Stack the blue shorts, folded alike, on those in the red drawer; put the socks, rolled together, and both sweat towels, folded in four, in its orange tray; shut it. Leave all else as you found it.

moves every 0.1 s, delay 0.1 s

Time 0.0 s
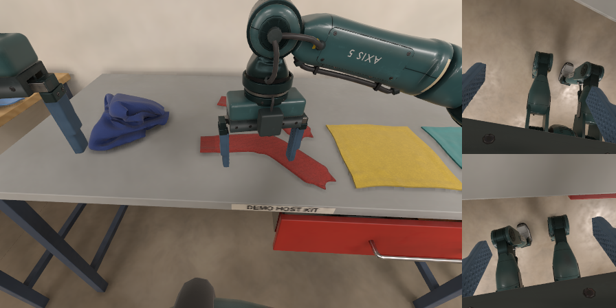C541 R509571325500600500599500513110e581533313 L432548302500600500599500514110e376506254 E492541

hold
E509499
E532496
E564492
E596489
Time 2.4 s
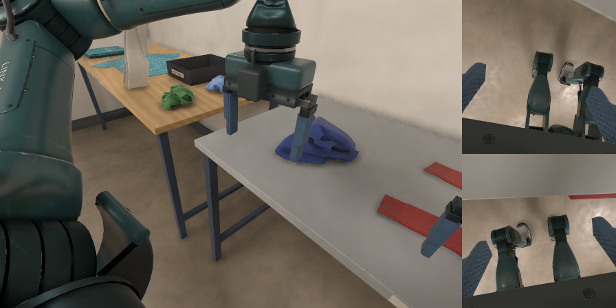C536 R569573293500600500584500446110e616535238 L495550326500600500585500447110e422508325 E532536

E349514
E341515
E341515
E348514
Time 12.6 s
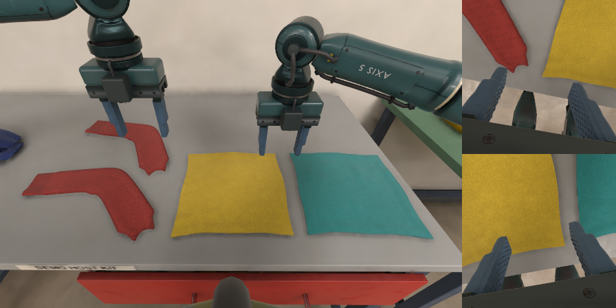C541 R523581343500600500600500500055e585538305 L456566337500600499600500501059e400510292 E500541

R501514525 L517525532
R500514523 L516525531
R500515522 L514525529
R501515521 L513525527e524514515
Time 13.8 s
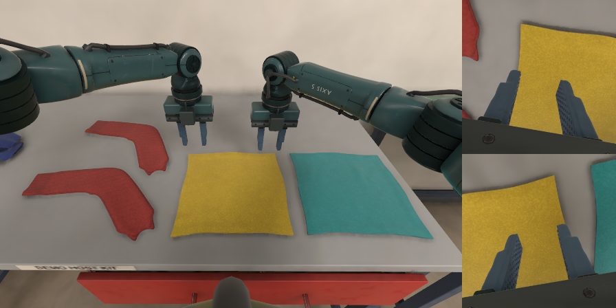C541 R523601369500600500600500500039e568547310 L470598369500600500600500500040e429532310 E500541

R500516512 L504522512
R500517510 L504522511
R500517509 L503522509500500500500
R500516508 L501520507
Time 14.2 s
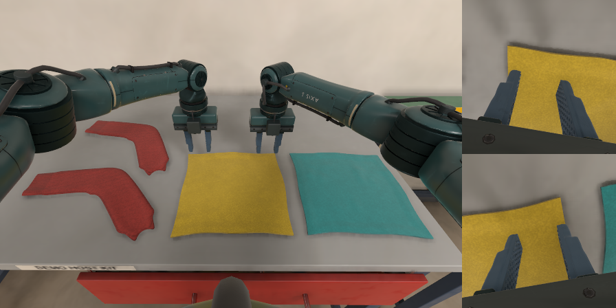C541 R523609374500600500600500500039e561550311 L471608375500600500600500500040e436540311 E500541

R500510505 L500512504
hold
hold
hold
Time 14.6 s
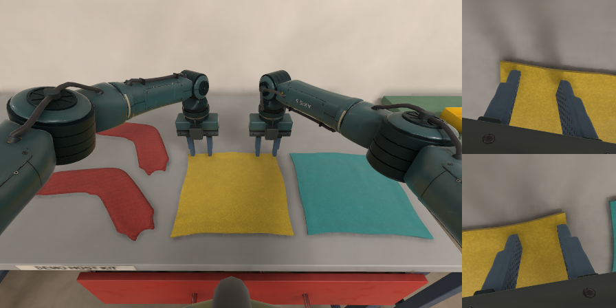C541 R523612376500600500600500500039e559551311 L471612376500600500600500500040e438543311 E500541

R500500501 L500501500
R500503501 L499504501
R499506501 L497507502
R499507501 L497508503
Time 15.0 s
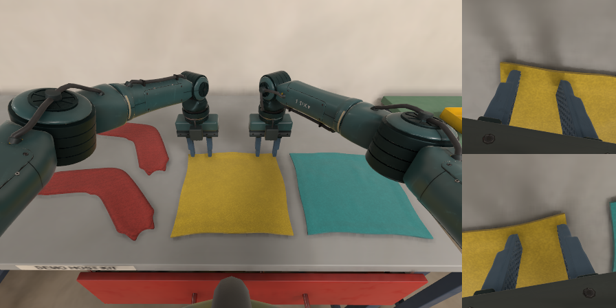C541 R523614376500600500600500500039e558552311 L471614376500600500600500500040e439544311 E500541

R499507501 L498507503
R500506500 L499506501
R500505500500500501500 L499505500500499500500
hold
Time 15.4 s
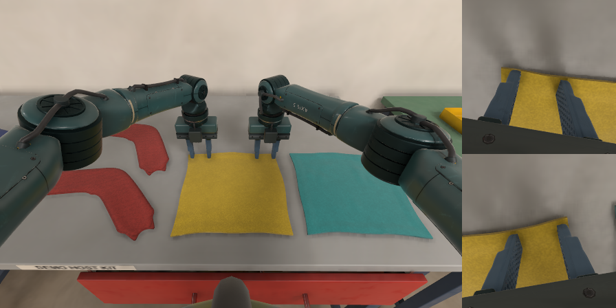C541 R523615377500600500600500500039e558553311 L470615377500600500600500500040e440545311 E500541

hold
L499504500
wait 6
R500504500
hold
hold
hold
R498504500500500500490 L501504500500500500490
R494504500500500500490 L505504500500500500490
R493504500500500500490 L506504500500500500490
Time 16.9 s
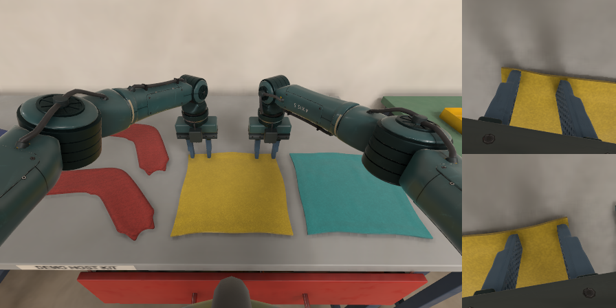C541 R522615377500600501600500500039e557553311 L471615378500600501600500500031e440545311 E500541

R496504500 L503504500499500500490
R499504500499500500490
R500504500499500500490 L501504500500500500497
hold
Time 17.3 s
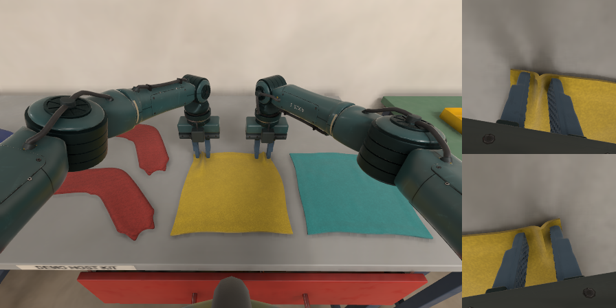C541 R521615377500600500600500500020e556552311 L472615378500600500600500500019e441546311 E500541

R501504500500500500500
hold
hold
hold
R499504500499500500490 L502504500499500500491
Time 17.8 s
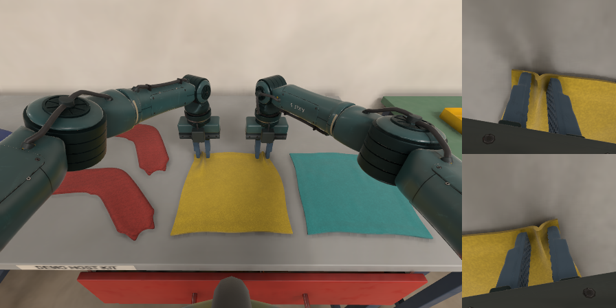C541 R521615377499600501600501500020e556552311 L472615378500600501600500500019e441546311 E500541

R496505500499500500490 L505504500499500500491
R495504500500500500490 L506504500500500500492
R498504500500500499494 L503504500500500500495
R499505500500500500495
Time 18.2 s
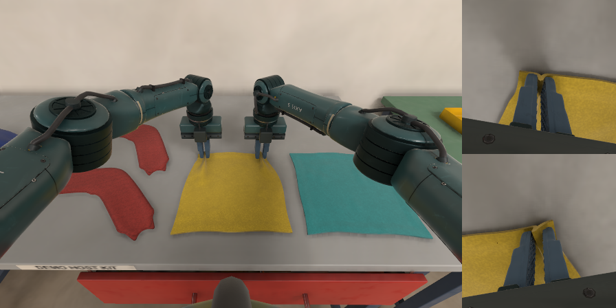C541 R519615377500600501600500500006e554552311 L474615378500600500600500501005e443546311 E500541

hold
hold
R499504499
R499504499499500500490 L501505499500500499490
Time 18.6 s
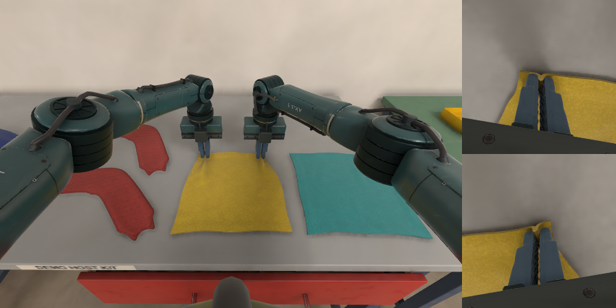C541 R519615377500600501600500500004e555552311 L474615378500600500600500501005e443546311 E500541

hold
hold
R500492498503500500500 L500493497502500500500
R500481496506500500500 L500481494506501500500
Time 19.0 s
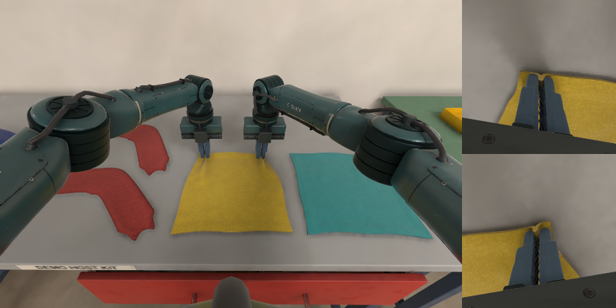C541 R519615376500600501600500500004e557552311 L474615377500600501600500501004e440544311 E500541

R501475493508500500500 L499475490507501500500
R500476489508500500500 L499476487507500500500
R500479485507500500500 L499479484507500500500
R500481482506500500500 L499481482507500500500e475476493
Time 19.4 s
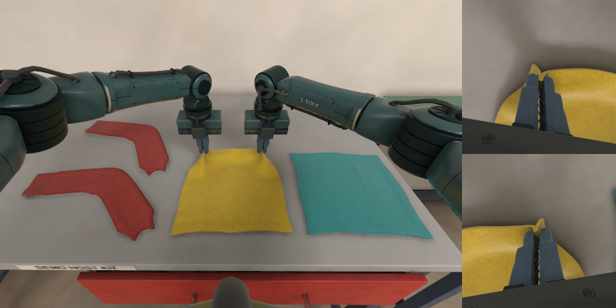C541 R519605373500599513600500500004e571547309 L474605372500599513600500500004e426533309 E500541

R500483480506500500500 L499483480506500500500e479477492
R500485478506500500500 L500485479506500500500
R500488477506500500500 L500488478506500500500
R500490476506500500500 L499490476506500500500
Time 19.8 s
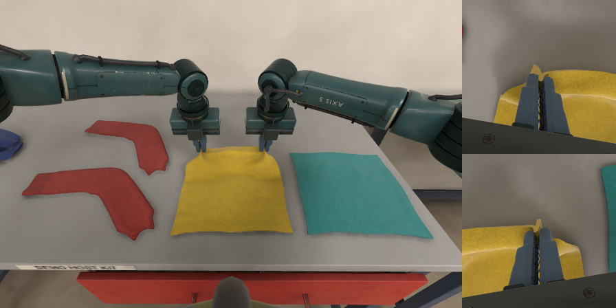C541 R519597363500597523600500500004e581544306 L474597363500597523600500500004e417524305 E500541

R500492475506500500500 L499491475506500500500
R500494475506500499500 L499493475505500500500
R500496475505500499500 L500496474505500500500
R500497475505500500500 L500497474506500500500e492488493
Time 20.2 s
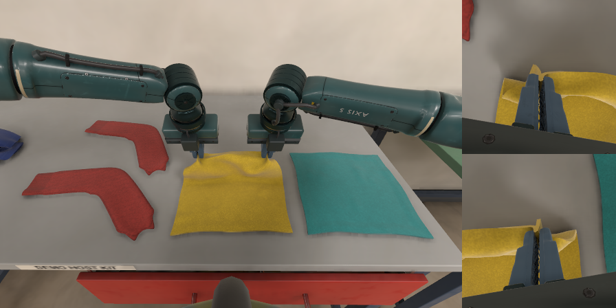C541 R519594352500594533600500500004e588542304 L474594352500595532600500500004e410519302 E500541

R500498474506500500500 L499498474506500500500e493488493
R500500474506500500500 L499501474505500500500
R500503475505500500500 L499503475505500500500
R500504475505500500500 L499504475506500500500
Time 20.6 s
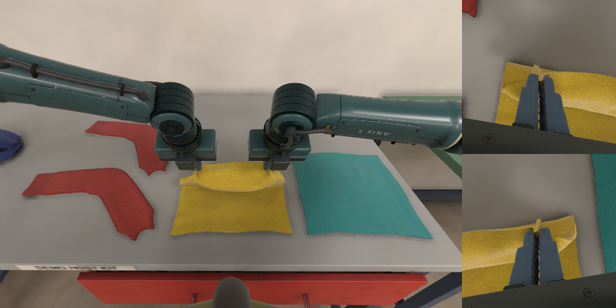C541 R519593341500591542600500500004e593543301 L474593341500591541600500500004e407516299 E500541

R500505474506500500500 L499505475506500500500
R500507475506500500500 L499507475506500501500
R500510477506500499500 L500510476506500501500e505501503
R500512477506501499500 L500512477506500500500e507504505
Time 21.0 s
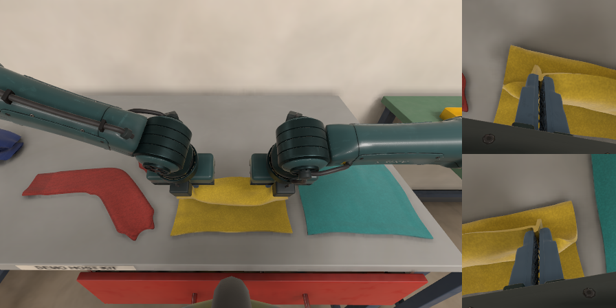C541 R519596330500587550600500500004e594545300 L474596329500587550600500500004e407516299 E500541

R500514477506500500500 L499514478506500500500e508508507
R500516480507500500500 L499516480507500500500e511512509
R500519483506500500500 L500519483506500500500e513516510
R499520486505500500500 L500521485505500500500e515519510
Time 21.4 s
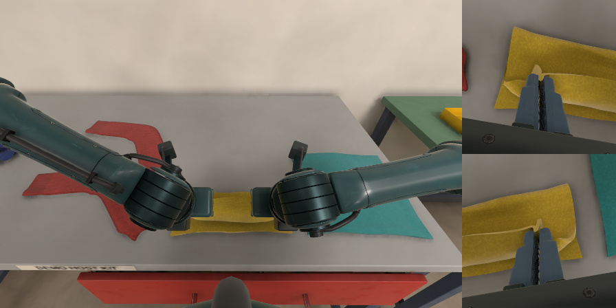C541 R519603320500581559600500500004e592551301 L474603320500581558600500500004e412521303 E500541

R500523489 L500524489
R500524492 L500524492
R500515496 L500515496
hold
